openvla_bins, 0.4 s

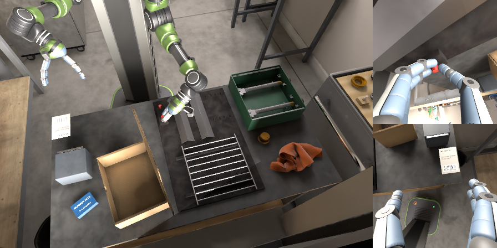R -499 -186 992, 10 86 50, -98 18 -11, 126, tips 0 -75 146, 12 74 147, -12 74 147. L -97 -34 1107, -50 42 76, -37 69 -62, 7, tips 0 15 146, 12 -4 143, -12 -14 147. Base. Camera 982, 0 -51 -86

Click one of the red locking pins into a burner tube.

128 128 128 128 128 128 255 128 128 128 128 128 128 128 128 128 128 128 128 128 128 128 49 128 130 128 128 116 130 128 125 128 128 128 128
